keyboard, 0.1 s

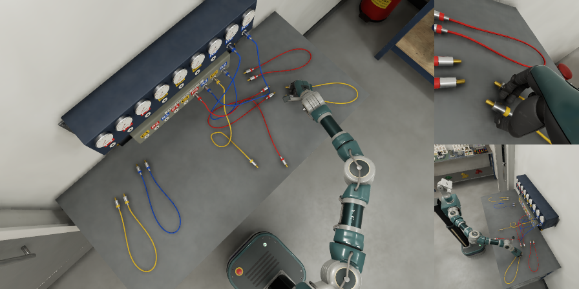R 346 1304 537, -11 99 5, 6 -4 100, 24, tips 15 27 124, 24 66 126, 6 65 125, -10 41 66, -21 39 60. Base. Camera 1322, 0 97 22, 100 0 0

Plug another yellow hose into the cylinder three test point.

> f1 s1
